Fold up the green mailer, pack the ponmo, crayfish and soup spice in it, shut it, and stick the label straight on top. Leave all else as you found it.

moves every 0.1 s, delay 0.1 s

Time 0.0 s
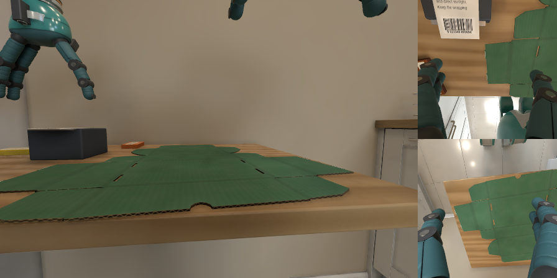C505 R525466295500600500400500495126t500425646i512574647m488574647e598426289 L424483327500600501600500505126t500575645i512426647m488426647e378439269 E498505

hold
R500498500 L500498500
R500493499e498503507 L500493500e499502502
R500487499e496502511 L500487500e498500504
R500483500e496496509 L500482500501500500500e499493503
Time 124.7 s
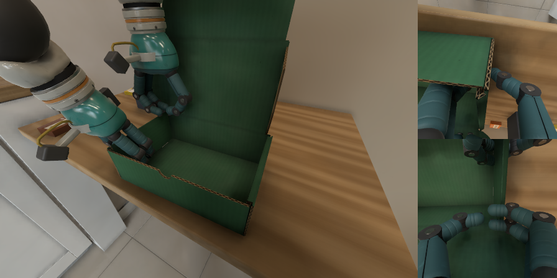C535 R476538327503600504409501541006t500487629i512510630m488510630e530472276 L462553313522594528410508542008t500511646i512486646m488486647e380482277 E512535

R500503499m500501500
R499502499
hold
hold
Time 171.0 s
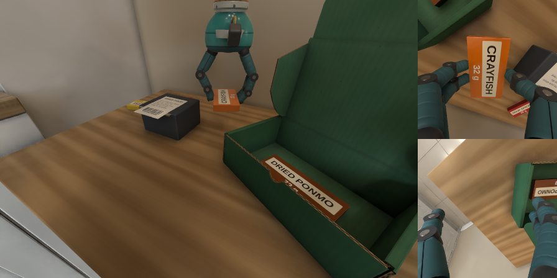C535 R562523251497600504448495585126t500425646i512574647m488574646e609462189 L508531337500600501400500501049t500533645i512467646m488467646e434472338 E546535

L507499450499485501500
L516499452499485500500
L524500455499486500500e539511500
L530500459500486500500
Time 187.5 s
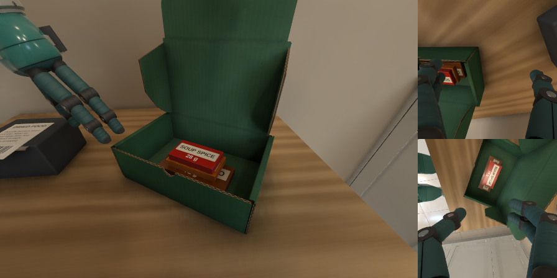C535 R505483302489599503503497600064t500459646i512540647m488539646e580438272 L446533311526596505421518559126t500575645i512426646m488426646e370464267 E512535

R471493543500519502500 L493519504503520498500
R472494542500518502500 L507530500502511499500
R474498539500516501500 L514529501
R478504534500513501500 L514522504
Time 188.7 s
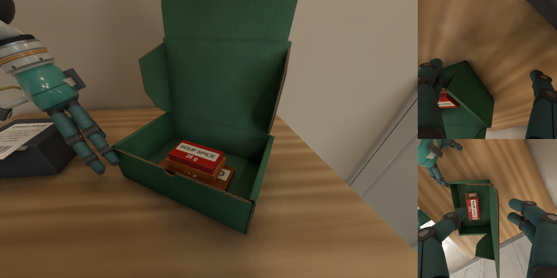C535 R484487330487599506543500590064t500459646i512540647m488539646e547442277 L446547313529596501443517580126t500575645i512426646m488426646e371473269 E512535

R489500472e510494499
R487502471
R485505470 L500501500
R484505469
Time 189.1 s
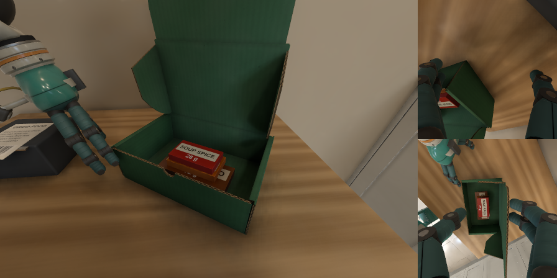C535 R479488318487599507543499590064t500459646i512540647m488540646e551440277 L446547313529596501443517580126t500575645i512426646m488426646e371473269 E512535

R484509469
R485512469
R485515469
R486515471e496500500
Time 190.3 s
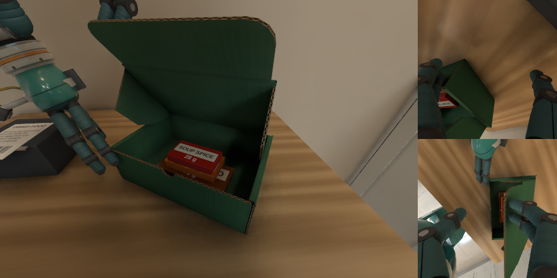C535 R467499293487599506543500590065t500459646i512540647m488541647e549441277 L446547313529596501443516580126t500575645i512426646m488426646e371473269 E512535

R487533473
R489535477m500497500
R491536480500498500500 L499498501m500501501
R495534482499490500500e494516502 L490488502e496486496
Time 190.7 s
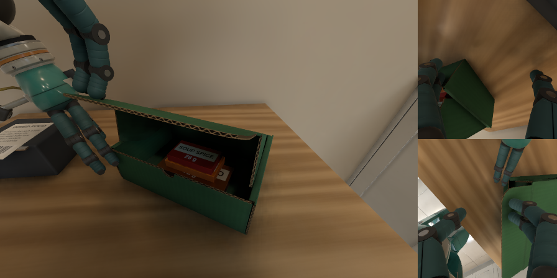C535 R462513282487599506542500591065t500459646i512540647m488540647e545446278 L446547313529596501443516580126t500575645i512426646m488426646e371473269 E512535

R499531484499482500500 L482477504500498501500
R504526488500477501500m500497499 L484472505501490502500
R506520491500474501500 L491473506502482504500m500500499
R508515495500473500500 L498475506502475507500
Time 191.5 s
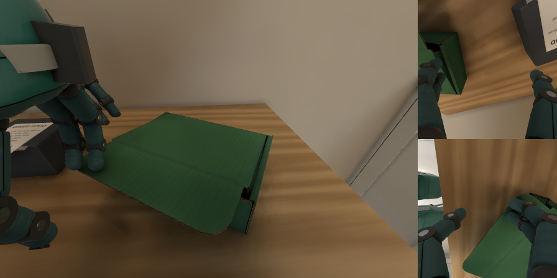C535 R466531274487599497474499597063t500459646i512540647m488538646e547459280 L442528319512598517409504542126t500575645i512426646m488426646e371462269 E512535

R508506502502475497500e499498500 L543500519500495501500
R507504504503476497500m500502501 L549504520
R507504504503476497500m500502500 L550504520
R507504503503476497500m500502500 L550503521
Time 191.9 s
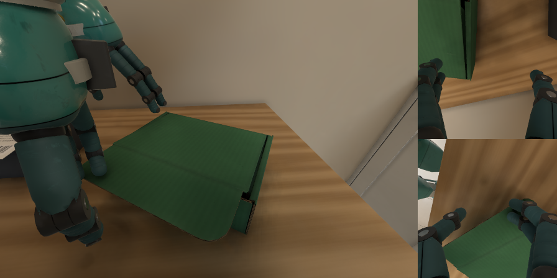C535 R469533275492600496441498581064t500459646i512540647m488539647e547459280 L461528327509598518406502535126t500575645i512426646m488426647e385471284 E512535

R507504503502476496500m500502500 L549503520
R506504503502476496500m500502500 L549504520
R506504503503477497500m500502500 L548506519501500500500e547505519
R505503502502483498500 L542517510e539508513
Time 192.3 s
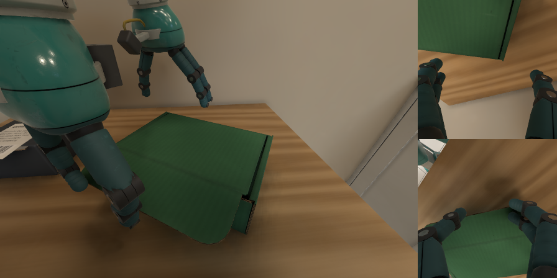C535 R473535276499600499413499550064t500459646i512540647m488540646e546460280 L485530337508598518406502535126t500575645i512426646m488426647e412477299 E512535

R503502501501490499500 L533527500
R501501500 L518530491
L507525488
L501516491
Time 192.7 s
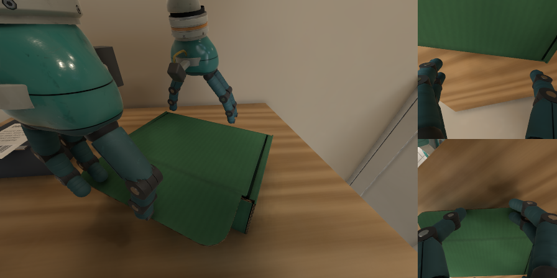C535 R473536277500600500409499542065t500459646i512540647m488541646e547459280 L495540336508598519406501534126t500575645i512426646m488426647e419481300 E512535

L500505496
Rm500500501
Rm500499501
R500502500
R500509500m500499500
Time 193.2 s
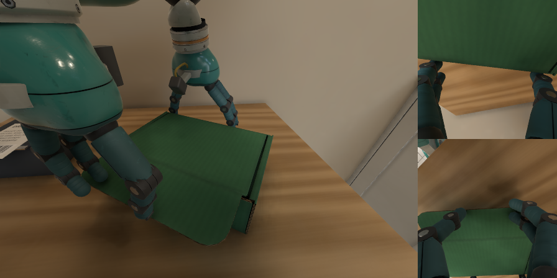C535 R473536277499600500409499542065t500459646i512540647m488541647e547459280 L495543334508598519406501535126t500575645i512426646m488426647e419484300 E512535

R501516501500499500500
R502518502
R503518503500500500500m500499500
R503515503502500504500e508505500
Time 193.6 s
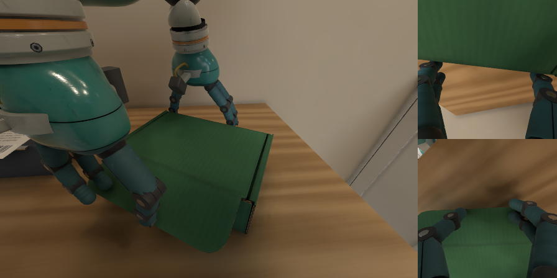C535 R473540277499600501409499541065t500459646i512540647m488541647e547462280 L495543334508598519406501535126t500575645i512426646m488426647e419484300 E512535

R503511502504500509500
R503508501505501511500
R503508500505501512500
R502507500506500512500
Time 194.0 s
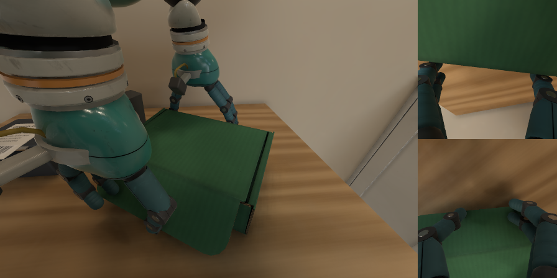C535 R474545278487599506410486541064t500459646i512540647m488539647e553465280 L495543334508598519406501535126t500575645i512426646m488426647e419484300 E512535

R502505501506500512500m500501500
R503496505504500509500
R506487511503500506500t500499500
R507484516502499504500
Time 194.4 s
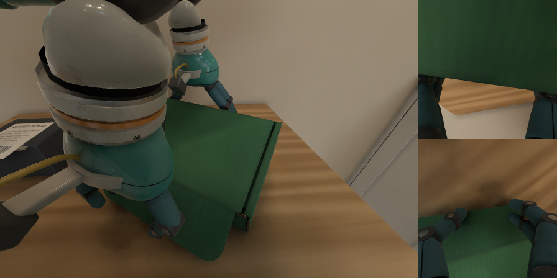C535 R475544279471595513414468540064t500459646i512540647m488540647e564467279 L495543334508598519406501535126t500575645i512426646m488426647e419484300 E512535

R507485517502499503500
R507484517502497501500
R507482516502495500500 Lt500499501
R507481516503495499500 Li500500501
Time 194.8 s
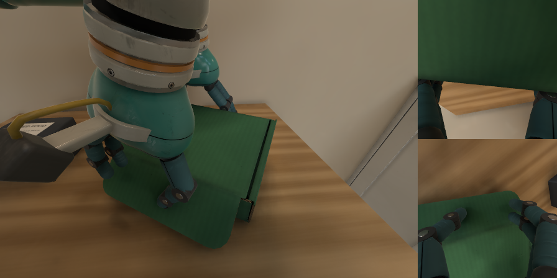C535 R477537285467593514414464537064t500459645i512540647m488540647e569462279 L495543334509598519406502535126t500576645i512426646m488426647e419484300 E512535

R507484515502495499500t500499500
R505490509
R502496503501499500500
hold
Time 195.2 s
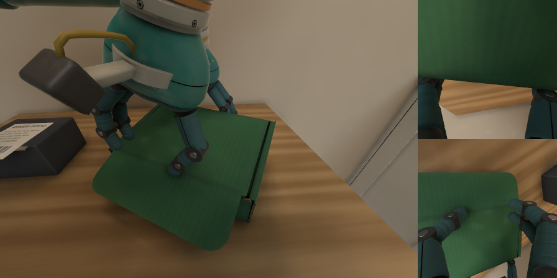C535 R479532290467593514412464531064t500459645i512540647m488540647e572459278 L495543334508598519406501534126t500575646i512426647m488426647e419484300 E512535

hold
L502500503t500501499
Rt500498500 L504500507i500500499
L505499509
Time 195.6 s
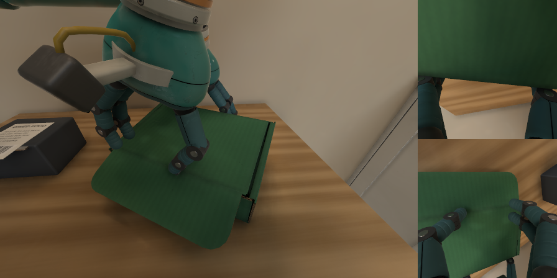C535 R480532290467593515412464531064t500459645i512540647m488540647e572459278 L496543335508598519406501534126t500575646i512426647m488426647e421484300 E512535

L505497509
L504486505
L502475499
L499477490500499500500
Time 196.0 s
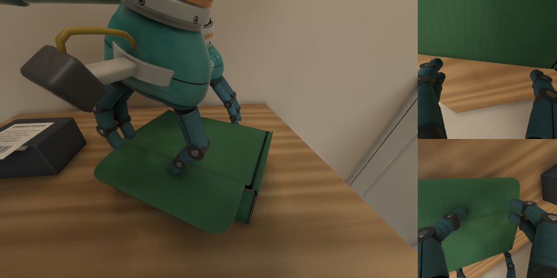C535 R480532290467593515412464531065t500458645i512540647m488540647e572459278 L497540338508598519406502535126t500575645i512426646m488426647e423482301 E512535

L497485485
L497493489500499500500
Rt500500501
hold
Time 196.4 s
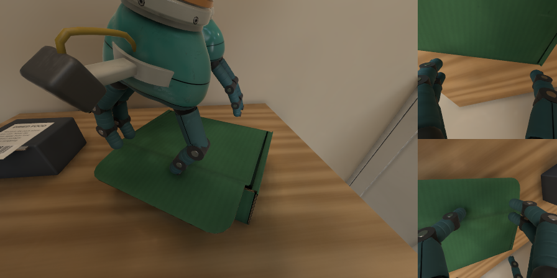C535 R480532290467593515412464531065t500458645i512540647m488540647e572459278 L497533333508598519406502533126t500576645i512426646m488426647e420479301 E512535

hold
R496506492497502495500e485496503 L500503498
R492512484494504491500 L500506497
R490514482493505488500t500500499 L499507497
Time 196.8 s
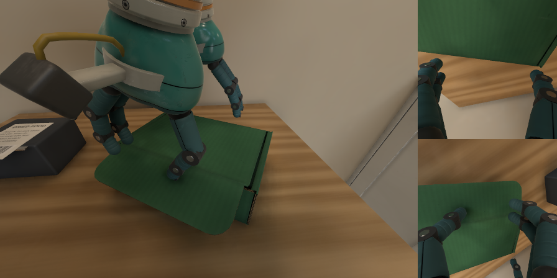C535 R479533288472595513411470534065t500459646i512540647m488540647e569458279 L497534333508598519406502533126t500576645i512426646m488426647e420479301 E512535

R491512483493505487500 L499507497
R492506486493503485500 L499507498500501500500
R493502491492501485500 L500508499
R495506495495500490500
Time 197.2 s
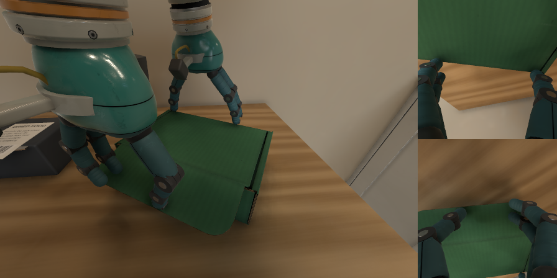C535 R475538280497600501409496541064t500459645i512540647m488540647e549458280 L496537332509598519406502534126t500576645i512426646m488426647e420482300 E512535

R499512499
R502514502 Lt500499501
R502513503 Li500500501
R501509502m500499500 Lt500498501
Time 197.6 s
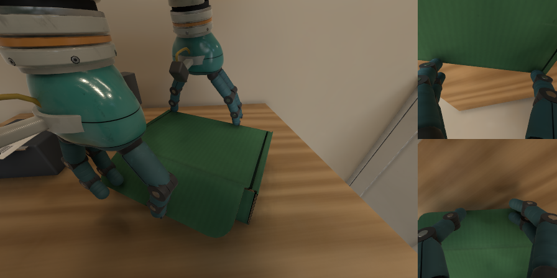C535 R475542280499600500409499541065t500459645i512540647m488541646e547460280 L496537332509598519406502534126t500576645i512426646m488426647e420482300 E512535

L499503500
hold
hold
R502505501502500504500
R502507501504500510500
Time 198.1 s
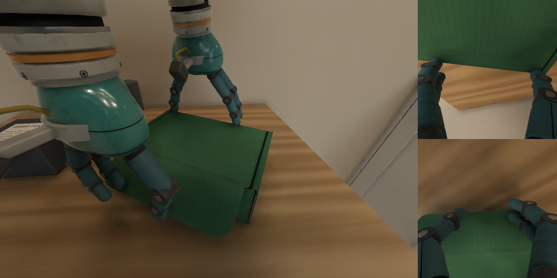C535 R475543280499600501409499541064t500459645i512540647m488540646e547462280 L496537332509598519406502534126t500576645i512426647m488426647e420482300 E512535

R502508501505500512500m500500501e523504501 Lt500498501
R502508500505501512500 Li500501500
R502508500506501512500 L500504500
R502507501505500512500
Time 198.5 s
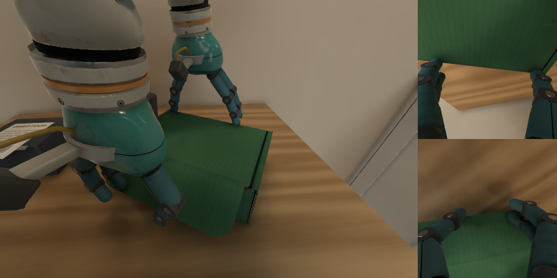C535 R475546280480598509411478540064t500459645i512540647m488539646e559464280 L496537332509598519406502534126t500576645i512426647m488426647e420482301 E512535

R503498504503500508500m500501501 Li500501500
R504489507502500504500
R505486513502500503500 L500504501t500497501
R506486517
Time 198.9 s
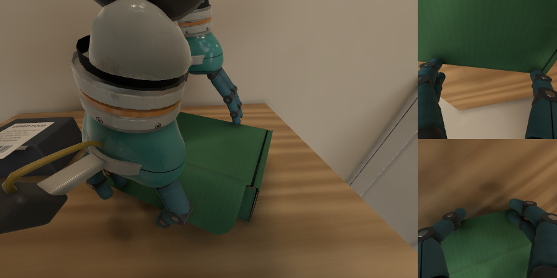C535 R476544281470594514414467539066t500458645i512540647m488540647e565464280 L497537332509598519406502534126t500576645i512425646m488426647e420481301 E512535

R507486517501499502500m500500499 L500503500
R507485518502498501500t500503500
R506484517503496500500t500503501 Lt500496501i500503501
R506483516503494500500t500504501 L500505499
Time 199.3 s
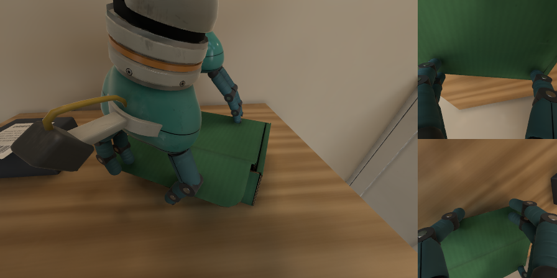C535 R478539286468594514415465538066t500457645i512540647m488540647e569462279 L497536333509598520406502534126t500576645i512424646m488426647e420481301 E512535

R506483516502494500500e507485498 Li500504502
R506484517502496499500 L499506499
R504489513502497499500t500504499 Li500505502
R502495508 Li500506503
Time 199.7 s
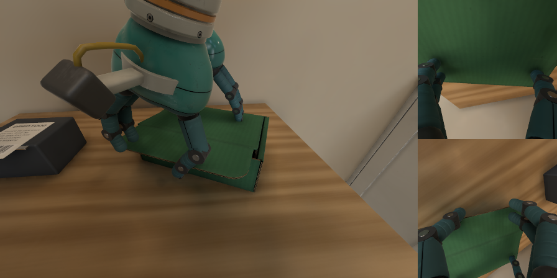C535 R480532292467593514412465532065t500458646i512540647m488540646e571456278 L497536334509598520406502534126t500576645i512423645m488426647e420481301 E512535

Rt500504499 L499507497t500495502i500507503
R502498506502499500500
Li500507503
Lt500495503i500508503
